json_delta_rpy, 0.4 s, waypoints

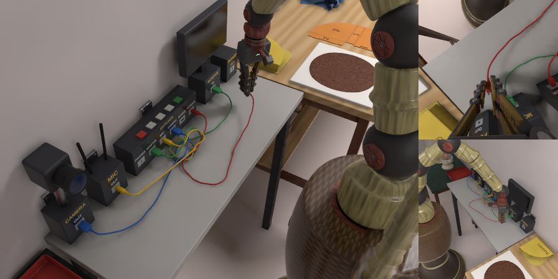R 513 -289 80, 7 -3 -100, 49 87 1, 11. Base. Camera 49 683 910, 38 -60 -71, -85 -53 0

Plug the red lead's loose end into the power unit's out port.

{"arm": {"position": {"x": 44.8, "y": -89.9, "z": -10.0}, "rotation": {"roll": -0.6, "pitch": -0.6, "yaw": 25.7}, "grip": 0.01}, "base": {"forward": 0.1, "left": -0.1, "turn_left": 0.0}}
